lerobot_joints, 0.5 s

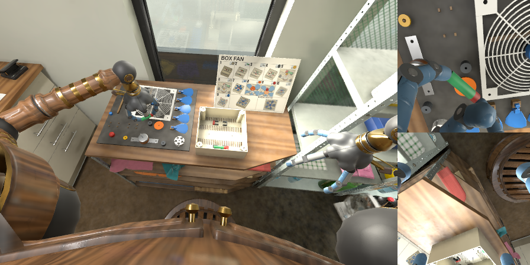R joints -70 -56 90 144 73 -109 -74, 366 -419 212, 9 15 -99, -25 96 12, 195, tips 0 -110 179, 109 0 179, 0 109 179, -109 0 179. L joints 69 70 -100 116 66 -89 -94, 578 329 112, 3 0 -100, 80 60 2, 96, tips 0 142 158, 39 0 181, 0 26 114, -40 0 181. Torso joints 412. Base. Head 6 60. Camera 101 6 819, 49 5 -87, 10 -100 0
{"right_j1.pos": -69.6, "right_j2.pos": -55.5, "right_j3.pos": 90.2, "right_j4.pos": 143.8, "right_j5.pos": 73.3, "right_j6.pos": -108.7, "right_j7.pos": -74.5, "right_grip.pos": 100, "right_thumb_x.pos": 0.0, "right_thumb_y.pos": -109.6, "right_thumb_z.pos": 178.9, "right_index_x.pos": 109.4, "right_index_y.pos": 0.0, "right_index_z.pos": 179.0, "right_middle_x.pos": 0.0, "right_middle_y.pos": 109.5, "right_middle_z.pos": 179.0, "right_ring_x.pos": -109.4, "right_ring_y.pos": 0.0, "right_ring_z.pos": 179.0, "left_j1.pos": 68.9, "left_j2.pos": 70.1, "left_j3.pos": -100.1, "left_j4.pos": 116.4, "left_j5.pos": 66.3, "left_j6.pos": -89.2, "left_j7.pos": -93.7, "left_grip.pos": 49, "left_thumb_x.pos": 0.0, "left_thumb_y.pos": 141.8, "left_thumb_z.pos": 157.8, "left_index_x.pos": 39.1, "left_index_y.pos": 0.0, "left_index_z.pos": 180.9, "left_middle_x.pos": 0.0, "left_middle_y.pos": 26.0, "left_middle_z.pos": 113.8, "left_ring_x.pos": -40.1, "left_ring_y.pos": 0.0, "left_ring_z.pos": 181.0, "t1.pos": 411.9, "forward.pos": 0.0, "left.pos": 0.0, "turn_left.pos": 0.0, "pan.pos": 5.6, "tilt.pos": 60.2}

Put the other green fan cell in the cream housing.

{"right_j1.pos": -69.5, "right_j2.pos": -55.5, "right_j3.pos": 90.2, "right_j4.pos": 143.8, "right_j5.pos": 73.3, "right_j6.pos": -108.7, "right_j7.pos": -74.5, "right_grip.pos": 100, "right_thumb_x.pos": 0.0, "right_thumb_y.pos": -109.6, "right_thumb_z.pos": 178.9, "right_index_x.pos": 109.4, "right_index_y.pos": 0.0, "right_index_z.pos": 179.0, "right_middle_x.pos": 0.1, "right_middle_y.pos": 109.4, "right_middle_z.pos": 179.0, "right_ring_x.pos": -109.4, "right_ring_y.pos": 0.0, "right_ring_z.pos": 179.0, "left_j1.pos": 55.7, "left_j2.pos": 60.4, "left_j3.pos": -92.3, "left_j4.pos": 116.4, "left_j5.pos": 59.7, "left_j6.pos": -99.1, "left_j7.pos": -41.2, "left_grip.pos": 49, "left_thumb_x.pos": 0.0, "left_thumb_y.pos": 141.8, "left_thumb_z.pos": 157.7, "left_index_x.pos": 27.2, "left_index_y.pos": 0.0, "left_index_z.pos": 177.0, "left_middle_x.pos": 0.0, "left_middle_y.pos": 26.1, "left_middle_z.pos": 113.6, "left_ring_x.pos": -28.4, "left_ring_y.pos": 0.0, "left_ring_z.pos": 177.1, "t1.pos": 411.9, "forward.pos": -0.1, "left.pos": -0.1, "turn_left.pos": 0.0, "pan.pos": 5.5, "tilt.pos": 60.2}
